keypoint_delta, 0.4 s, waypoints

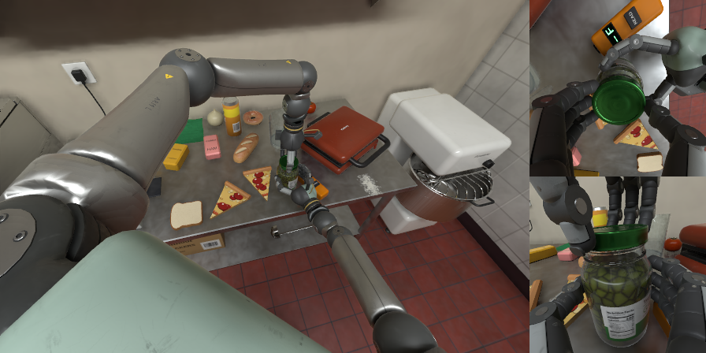R 89 662 541, -44 3 90, 90 0 44, 76, tips 0 -48 145, 23 45 147, 0 46 146, -23 46 146. L 86 593 549, -1 100 0, -5 0 -100, 64, tips 0 42 145, 23 -32 146, 0 -39 146, -23 -32 147. Camera 1522, 0 78 62, 100 0 0

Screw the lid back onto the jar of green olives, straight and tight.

R500498500513499506486499493t500536492i500480498m500480498r500480498 L498504497504501520501498489t500465491i500520494m500520497r500519496
